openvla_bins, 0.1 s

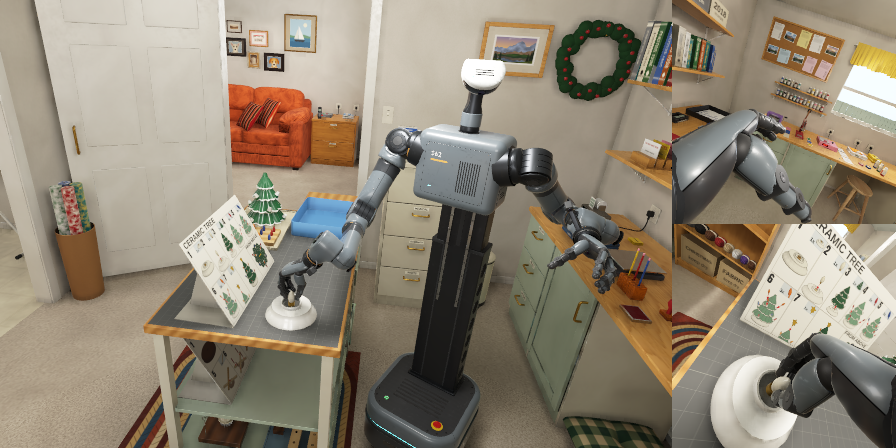R -138 222 1339, -5 91 42, -92 -21 35, 18, tips 16 30 123, 25 65 125, 6 64 124, -14 57 121. L 578 115 1037, -77 58 -26, -44 -18 88, 96, tips 17 13 122, 29 -106 123, 6 -107 125, -18 -107 121. Base. Camera 836, 5 -91 -41

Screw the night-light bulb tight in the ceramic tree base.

127 128 128 129 94 112 69 128 126 128 128 130 128 128 129 128 128 131 128 128 128 128 128 128 128 255 128 128 128 128 128 128 128 128 128 128 128 128 128 128 128
